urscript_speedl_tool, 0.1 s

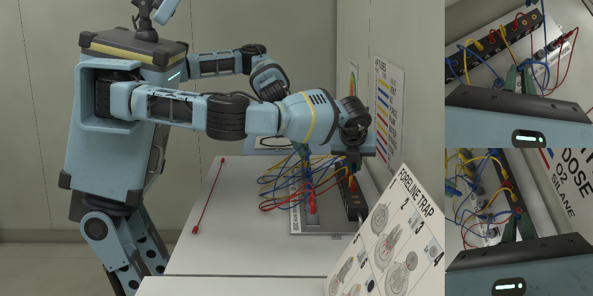R 335 430 1334, 17 79 58, 96 1 -29, 12. L 224 429 1479, 38 79 -48, -79 1 -61, 12. Base. Camera 570, -1 26 96, 100 5 0

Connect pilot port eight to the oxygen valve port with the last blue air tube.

speedl(in_tool([-0.070, 0.010, 0.072, 0.00, 0.00, 0.00]), a=5) # right
rq_move(254) # right
speedl(in_tool([-0.057, -0.006, 0.087, 0.00, 0.00, 0.00]), a=5) # left
rq_move(254) # left
set_base([0.000, 0.000, 0.00])
